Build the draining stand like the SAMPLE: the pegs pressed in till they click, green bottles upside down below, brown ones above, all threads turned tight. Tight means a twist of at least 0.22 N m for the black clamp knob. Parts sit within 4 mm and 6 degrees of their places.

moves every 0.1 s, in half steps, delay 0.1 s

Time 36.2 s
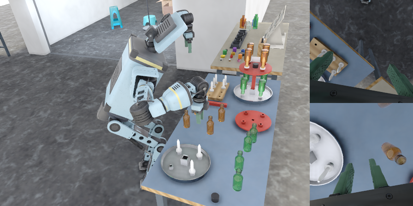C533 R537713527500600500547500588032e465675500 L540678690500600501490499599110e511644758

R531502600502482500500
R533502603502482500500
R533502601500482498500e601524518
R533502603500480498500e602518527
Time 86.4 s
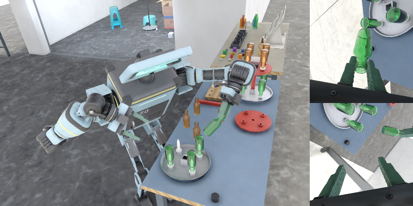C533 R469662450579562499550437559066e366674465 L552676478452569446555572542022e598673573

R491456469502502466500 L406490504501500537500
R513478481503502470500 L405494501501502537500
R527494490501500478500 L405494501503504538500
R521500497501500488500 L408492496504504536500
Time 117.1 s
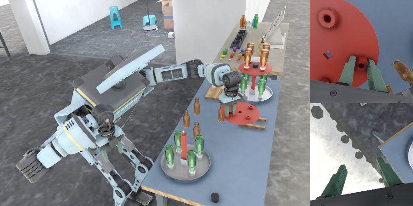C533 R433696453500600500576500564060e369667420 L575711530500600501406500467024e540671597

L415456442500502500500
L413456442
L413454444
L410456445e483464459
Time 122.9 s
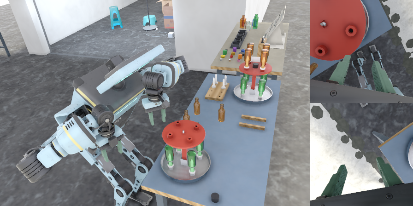C533 R433696452500600500576500564060e369667420 L484680486500600500405500469044e514645554

B506496517
B512492535
B518489551
B521487560
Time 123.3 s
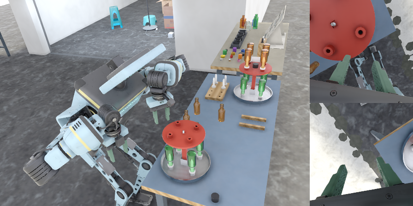C533 R442696451500600500572500570060e377667415 L491680489500600500408501462044e515645557

B522486562
L500500502 B521487558
B517489548
B511493532
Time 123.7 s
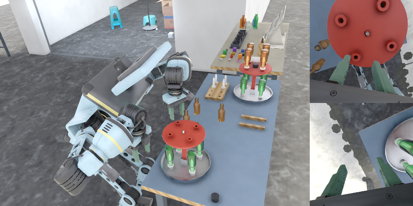C533 R467696449500600500558500582060e410667403 L508680495500600501416500446044e519645567

B504497514
hold
hold
hold
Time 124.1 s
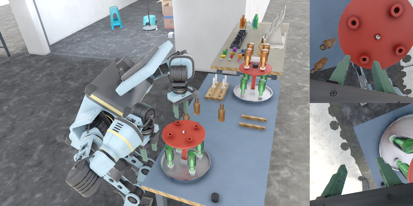C533 R472696450500600500554500584060e421667400 L511680498500600500418500442044e520645571

hold
hold
hold
R540500487500488500500
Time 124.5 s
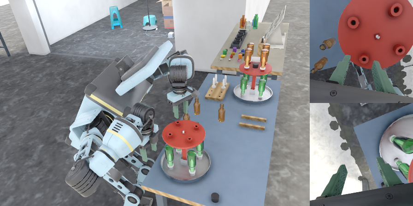C533 R472696450500600500554500584060e420667400 L511680497500600501418500442044e520645571

R583500473500476500500
R601500467500472500500
R601500467500472500500
R598498470498472500500e561486519
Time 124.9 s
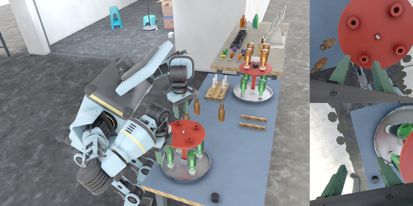C533 R489696444499600501540499592060e429667401 L512680497500600501418500442044e520645571

R596498470498472500500e554476522
R598498468499472498500e554480523
R598502468499472498500e561490527
R596516468500470500500e565498530
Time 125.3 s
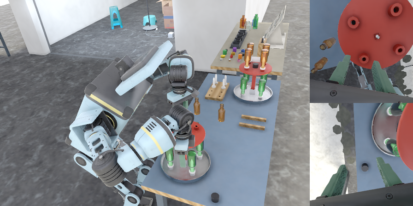C533 R510696437500600500520500598060e442664406 L511680497500600501418501442044e520645571

R590532470500470500500
R569556478499470498500
R551580484499470498500
R541594485499472498500
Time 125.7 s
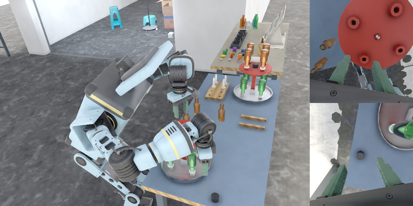C533 R528705432499600500497500600060e455666412 L511680497500600501418500442044e520645571

R538596489499472498500
R533592490500474500500e522534510
R529588491500476500500
R522572493499480498500
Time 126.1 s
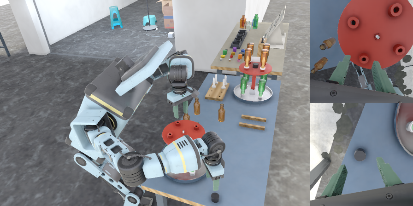C533 R535726429499600500477499597060e460675413 L511680497500600501418500442044e520645571

R513556497499484498500
R507530498
R500510498500498500500
R500498500
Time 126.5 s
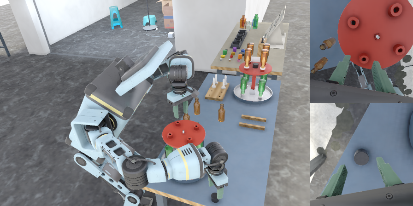C533 R538736428500600500468500595060e462681415 L511680497500600501418500442044e520645571

hold
hold
hold
R500528500
R500556500
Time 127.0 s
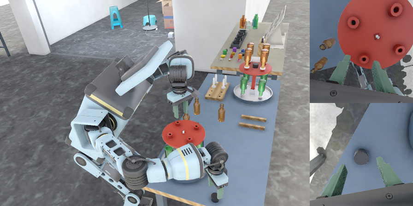C533 R538736429500600500468500595060e462681415 L511680497500600501418500442044e520645571

R500560500
R500544500
R500524500
R500508500
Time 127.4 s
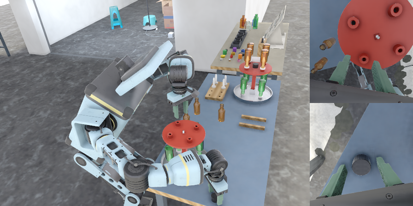C533 R538747429500600500468500595060e462686415 L511680497500600501418500442044e520645571

hold
R500500500500500500460
R500500500500500500460
R500500500500500500460
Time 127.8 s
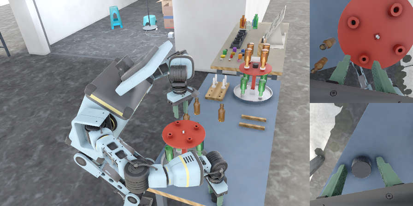C533 R538748429500600500468500595058e462686415 L511680497500600501418500442044e520645571

R500500500500500500460
R500500500500500500490
R500500500500500500490
R500494500500500500490 L506502501500502500500
R500470500 L540506514500514500500
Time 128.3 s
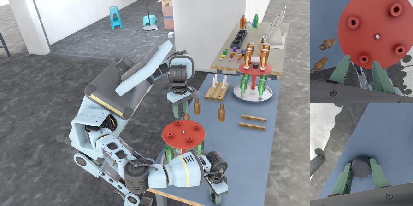C533 R538748429500600500468500595034e462686415 L511680497500600501418500442044e520645571

R500442502500498500500 L578512525500528500500
R501418506500488500500 L595516532500534500500
R499406512500476500500 L593516531500534500500
R501402523500468500500e508454508 L593514533498534500500
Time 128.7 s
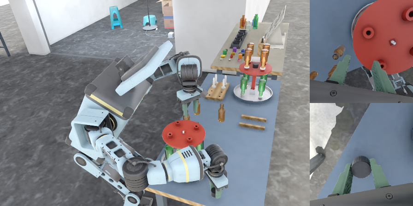C533 R538737429500600500464500593034e462682415 L525683502500600501409500458044e524649575

R502408535500466502500e513452514 L588516538498536500500e512504534
R502410544500466502500 L574518551500536498500e511498546
R501408546500464500500 L560518566500534498500e516506560
R501408546500464500500 L543520578500534500500e519516573
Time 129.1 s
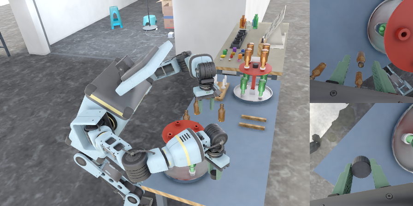C533 R538716436500600500442500581034e464672417 L544686511500600501401500483044e527651583

R501410548500464500500 L528522587500536500500
R500414549500466500500e519448531 L505520590500536500500
R498420551500466500500e513442532 L484518589500534500500
R487438561500466500500e506456524 L468516589500534500500
